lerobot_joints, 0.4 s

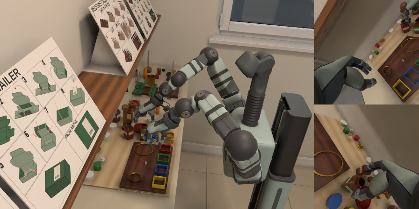R joints 146 28 49 113 49 -6 -18, 508 -122 110, -2 0 -100, 98 18 -2, 64, tips 13 1 105, 20 77 105, 6 78 105, -8 34 55. L joints 165 40 61 118 73 -24 -17, 420 183 231, -1 0 -100, -100 4 1, 22, tips 13 -22 104, 20 -57 105, 5 -56 106, -9 -34 55. Torso joints 534. Base. Camera 321 1165 977, 9 -86 -51, -99 -14 6
{"right_j1.pos": 146.0, "right_j2.pos": 27.9, "right_j3.pos": 49.4, "right_j4.pos": 112.8, "right_j5.pos": 48.8, "right_j6.pos": -6.5, "right_j7.pos": -17.6, "right_grip.pos": 80, "right_thumb_x.pos": 12.9, "right_thumb_y.pos": 0.6, "right_thumb_z.pos": 104.7, "right_index_x.pos": 20.3, "right_index_y.pos": 77.1, "right_index_z.pos": 105.3, "right_middle_x.pos": 5.5, "right_middle_y.pos": 77.5, "right_middle_z.pos": 105.5, "right_ring_x.pos": -8.3, "right_ring_y.pos": 33.6, "right_ring_z.pos": 55.0, "left_j1.pos": 164.8, "left_j2.pos": 40.3, "left_j3.pos": 61.3, "left_j4.pos": 118.2, "left_j5.pos": 72.8, "left_j6.pos": -24.0, "left_j7.pos": -17.3, "left_grip.pos": 27, "left_thumb_x.pos": 12.8, "left_thumb_y.pos": -21.7, "left_thumb_z.pos": 104.5, "left_index_x.pos": 20.0, "left_index_y.pos": -56.5, "left_index_z.pos": 105.4, "left_middle_x.pos": 5.4, "left_middle_y.pos": -56.3, "left_middle_z.pos": 105.6, "left_ring_x.pos": -8.7, "left_ring_y.pos": -33.6, "left_ring_z.pos": 55.3, "t1.pos": 533.8, "forward.pos": 0.0, "left.pos": 0.0, "turn_left.pos": 0.0}

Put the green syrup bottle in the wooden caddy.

{"right_j1.pos": 145.8, "right_j2.pos": 28.4, "right_j3.pos": 48.8, "right_j4.pos": 112.2, "right_j5.pos": 48.5, "right_j6.pos": -6.5, "right_j7.pos": -18.8, "right_grip.pos": 80, "right_thumb_x.pos": 13.0, "right_thumb_y.pos": 0.7, "right_thumb_z.pos": 104.7, "right_index_x.pos": 20.2, "right_index_y.pos": 77.3, "right_index_z.pos": 105.3, "right_middle_x.pos": 5.5, "right_middle_y.pos": 77.7, "right_middle_z.pos": 105.5, "right_ring_x.pos": -8.2, "right_ring_y.pos": 33.4, "right_ring_z.pos": 54.4, "left_j1.pos": 164.9, "left_j2.pos": 40.4, "left_j3.pos": 61.3, "left_j4.pos": 118.3, "left_j5.pos": 72.8, "left_j6.pos": -24.0, "left_j7.pos": -17.3, "left_grip.pos": 27, "left_thumb_x.pos": 12.8, "left_thumb_y.pos": -21.8, "left_thumb_z.pos": 104.5, "left_index_x.pos": 20.0, "left_index_y.pos": -57.3, "left_index_z.pos": 105.2, "left_middle_x.pos": 5.4, "left_middle_y.pos": -56.2, "left_middle_z.pos": 105.7, "left_ring_x.pos": -8.7, "left_ring_y.pos": -33.5, "left_ring_z.pos": 54.5, "t1.pos": 533.8, "forward.pos": 0.1, "left.pos": -0.1, "turn_left.pos": 0.0}
